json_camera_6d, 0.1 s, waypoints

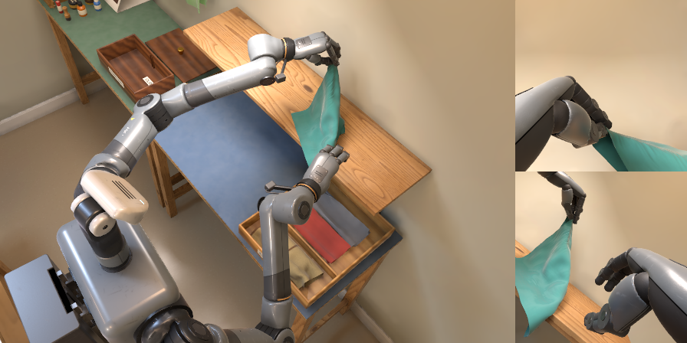R 193 -22 1216, 39 -7 92, 45 -86 -25, 46, tips 17 16 124, 26 78 125, 6 78 125, -15 78 121. L 220 -317 1283, 68 27 68, -70 51 50, 0, tips 13 -44 122, 24 -49 124, 6 -52 126, -13 -48 121. Base. Camera 2259, 5 -57 -82
{"right": {"position": [0.193, -0.022, 1.216], "rotation": [-0.802, -0.513, 0.306, 0.450, -0.856, -0.254], "gripper": 0.046, "thumb": [0.017, 0.016, 0.124], "index": [0.026, 0.078, 0.125], "middle": [0.006, 0.078, 0.125], "ring": [-0.015, 0.078, 0.121]}, "left": {"position": [0.220, -0.317, 1.283], "rotation": [0.211, 0.816, -0.539, -0.700, 0.511, 0.500], "gripper": 0.000, "thumb": [0.013, -0.044, 0.122], "index": [0.024, -0.049, 0.124], "middle": [0.006, -0.052, 0.126], "ring": [-0.013, -0.048, 0.121]}, "base": [0.000, 0.000, 0.000]}

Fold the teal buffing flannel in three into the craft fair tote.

{"right": {"position": [0.193, -0.022, 1.216], "rotation": [-0.808, -0.507, 0.300, 0.445, -0.859, -0.252], "gripper": 0.045, "thumb": [0.017, 0.016, 0.124], "index": [0.026, 0.078, 0.125], "middle": [0.006, 0.078, 0.125], "ring": [-0.015, 0.078, 0.121]}, "left": {"position": [0.235, -0.298, 1.305], "rotation": [0.205, 0.817, -0.539, -0.695, 0.509, 0.507], "gripper": 0.000, "thumb": [0.021, -0.073, 0.107], "index": [0.022, -0.031, 0.115], "middle": [0.006, -0.040, 0.119], "ring": [-0.013, -0.048, 0.121]}, "base": [0.000, 0.000, -0.001]}
